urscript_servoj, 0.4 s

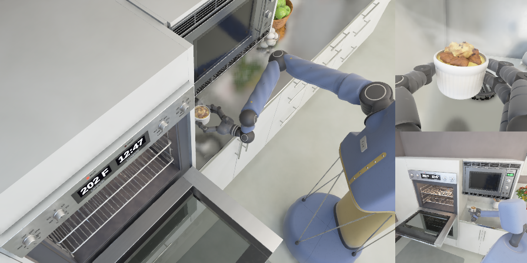R joints 63 51 -78 117 -52 -106 -126, 852 -373 1062, 81 -58 -10, -58 -81 0, 85, tips 0 -55 176, 15 53 178, -15 52 178. Torso joints 737. Camera 920 697 2624, -2 -53 -85, -100 4 0
servoj([1.1071, 0.8890, -1.3560, 2.0455, -0.9078, -1.8522, -2.1928])
rq_move(112)
set_thumb([0.000, -0.055, 0.176])
set_index([0.015, 0.053, 0.178])
set_middle([-0.015, 0.052, 0.178])
set_torso([0.737])

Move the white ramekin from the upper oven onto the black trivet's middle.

servoj([1.1108, 0.9078, -1.3632, 1.8853, -0.8676, -1.8330, -2.1706])
rq_move(137)
set_thumb([0.000, -0.028, 0.173])
set_index([0.015, 0.033, 0.176])
set_middle([-0.015, 0.029, 0.175])
